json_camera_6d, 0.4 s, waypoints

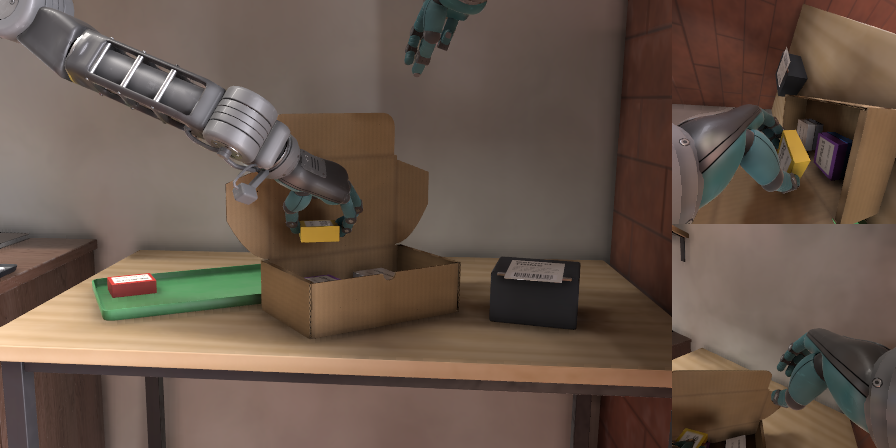R 118 -235 1030, -33 83 45, 2 -47 88, 30, tips 15 24 124, 24 69 125, 6 69 125, -10 40 66. L -23 2 1033, -5 60 80, -99 4 -10, 49, tips 15 -13 124, 24 -76 125, 7 -77 125, -10 -43 56. Base. Camera 1095, 0 -99 -17
{"right": {"position": [0.118, -0.235, 1.030], "rotation": [-0.943, -0.302, -0.140, 0.021, -0.473, 0.881], "gripper": 0.030, "thumb": [0.015, 0.024, 0.124], "index": [0.024, 0.069, 0.125], "middle": [0.006, 0.069, 0.125], "ring": [-0.010, 0.040, 0.066]}, "left": {"position": [-0.023, 0.002, 1.033], "rotation": [0.090, 0.800, -0.593, -0.995, 0.041, -0.096], "gripper": 0.049, "thumb": [0.015, -0.013, 0.124], "index": [0.024, -0.076, 0.125], "middle": [0.007, -0.077, 0.125], "ring": [-0.010, -0.043, 0.056]}, "base": [0.000, 0.000, 0.000]}

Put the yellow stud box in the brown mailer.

{"right": {"position": [0.118, -0.235, 1.031], "rotation": [-0.943, -0.302, -0.140, 0.021, -0.474, 0.880], "gripper": 0.030, "thumb": [0.015, 0.024, 0.124], "index": [0.024, 0.069, 0.125], "middle": [0.006, 0.068, 0.125], "ring": [-0.010, 0.040, 0.066]}, "left": {"position": [0.041, 0.007, 1.080], "rotation": [0.284, 0.807, -0.518, -0.918, 0.073, -0.389], "gripper": 0.034, "thumb": [0.017, -0.038, 0.120], "index": [0.023, -0.064, 0.123], "middle": [0.006, -0.065, 0.122], "ring": [-0.010, -0.043, 0.056]}, "base": [0.000, 0.000, 0.000]}
